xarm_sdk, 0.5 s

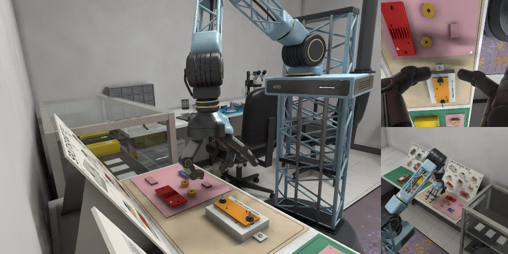R 743 65 75, -2 1 -100, -96 27 2, 48, tips 0 -37 158, 30 123 158, 0 34 161, -30 124 157. Camera 1173 480 357, -64 -73 -24, -74 67 -6
arm.set_servo_cartesian([742.9, 65.2, 75.3, 178.9, 0.3, -105.8])
arm.set_gripper_position(266)
arm.move_thumb(0.0, -36.7, 158.1)
arm.move_index(30.3, 123.2, 158.4)
arm.move_middle(0.0, 34.4, 160.6)
arm.move_ring(-30.3, 124.1, 157.1)

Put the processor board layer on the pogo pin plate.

arm.set_servo_cartesian([708.3, -46.9, 74.3, 180.0, -0.1, -115.1])
arm.set_gripper_position(268)
arm.move_thumb(0.0, -36.6, 158.1)
arm.move_index(30.3, 125.2, 156.7)
arm.move_middle(0.0, 34.1, 160.5)
